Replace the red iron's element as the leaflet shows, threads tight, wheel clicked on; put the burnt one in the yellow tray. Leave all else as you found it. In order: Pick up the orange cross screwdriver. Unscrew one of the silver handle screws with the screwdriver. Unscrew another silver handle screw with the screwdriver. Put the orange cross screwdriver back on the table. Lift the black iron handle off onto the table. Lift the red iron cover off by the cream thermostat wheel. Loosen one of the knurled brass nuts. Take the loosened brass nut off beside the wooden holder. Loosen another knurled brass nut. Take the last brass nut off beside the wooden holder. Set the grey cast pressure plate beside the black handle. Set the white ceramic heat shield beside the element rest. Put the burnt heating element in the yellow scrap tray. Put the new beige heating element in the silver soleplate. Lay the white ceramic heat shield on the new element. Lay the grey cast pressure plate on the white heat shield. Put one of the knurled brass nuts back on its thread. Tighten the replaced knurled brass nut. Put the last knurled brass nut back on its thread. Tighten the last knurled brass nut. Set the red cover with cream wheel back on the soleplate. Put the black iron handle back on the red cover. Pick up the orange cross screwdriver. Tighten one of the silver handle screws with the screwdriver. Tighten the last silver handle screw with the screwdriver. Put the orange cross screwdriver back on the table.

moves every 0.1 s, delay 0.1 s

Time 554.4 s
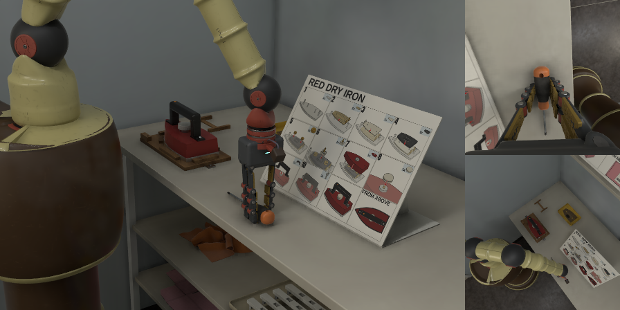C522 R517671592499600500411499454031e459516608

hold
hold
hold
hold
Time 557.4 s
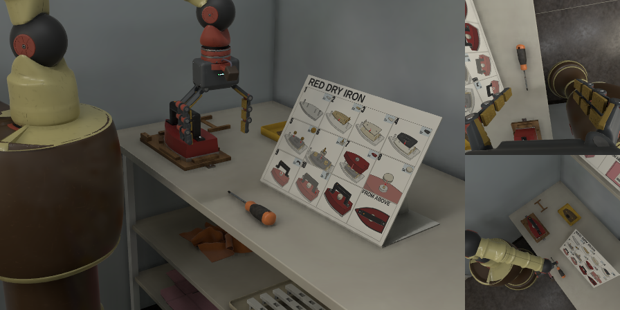C522 R492629597500600500411500454132e420487618

hold
hold
hold
hold
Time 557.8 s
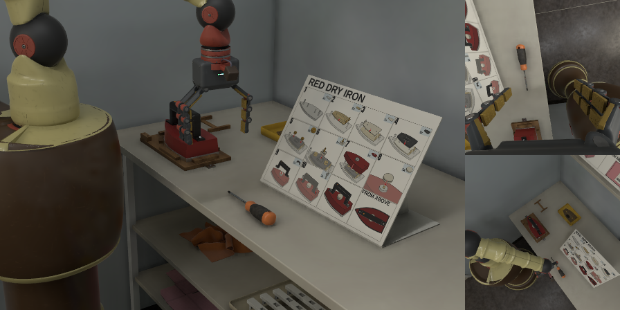C522 R492629597500600500411500454132e420487618

done
